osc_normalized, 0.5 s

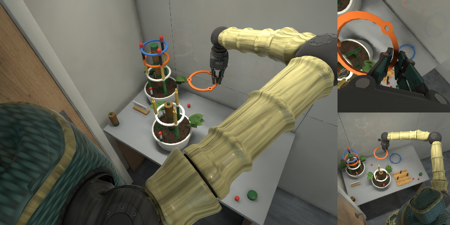R 847 -214 331, 1 0 -100, 23 -97 0, 16. Base. Camera 37 -346 1051, 56 30 -77, 37 -93 -10

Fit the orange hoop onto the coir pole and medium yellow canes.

[-0.531, 0.334, 0.303, 0.008, 0.001, 0.037, 1.00, 0.000, 0.000, 0.000]
